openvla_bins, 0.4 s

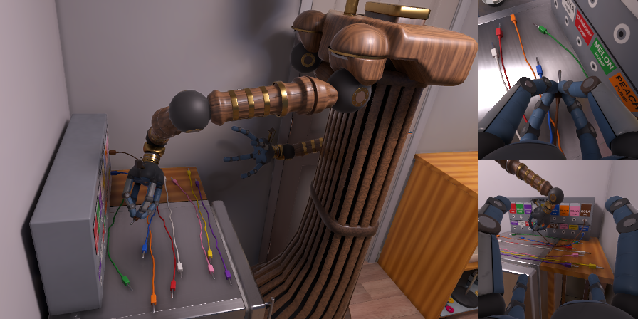R 1 -34 1510, -82 1 -57, -54 31 78, 195, tips 0 -110 179, 109 0 179, 0 109 179, -109 0 179. L -345 182 1164, -16 93 -31, -71 -33 -62, 8, tips 0 12 176, 11 0 175, 5 -16 178, -16 5 178. Base. Camera 810, 10 -89 -45

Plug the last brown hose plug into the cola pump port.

128 128 128 128 128 128 255 128 128 128 128 128 128 128 128 128 128 128 128 125 114 155 125 182 154 0 128 128 128 128 128 128 128 128 128 128 128 128 128 128 128
